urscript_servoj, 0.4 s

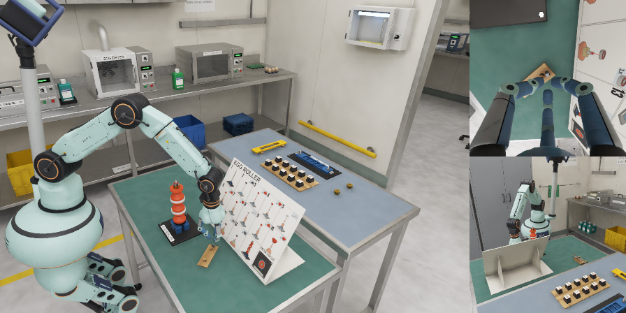R joints 44 43 88 9 43 -15, 387 -396 65, 1 -1 -100, 82 -57 1, 15, tips 0 -15 147, 13 8 146, -13 8 146. Torso joints 262. Base. Camera -50 -1179 902, 49 72 -48, 83 -56 1
servoj([0.7640, 0.7495, 1.5314, 0.1522, 0.7454, -0.2620])
rq_move(229)
set_thumb([0.000, -0.015, 0.147])
set_index([0.013, 0.008, 0.146])
set_middle([-0.013, 0.008, 0.146])
set_torso([0.262])
set_base([0.000, 0.000, 0.0000])

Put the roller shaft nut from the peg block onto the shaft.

servoj([0.7582, 0.8237, 1.5110, 0.1579, 0.7002, -0.2108])
rq_move(228)
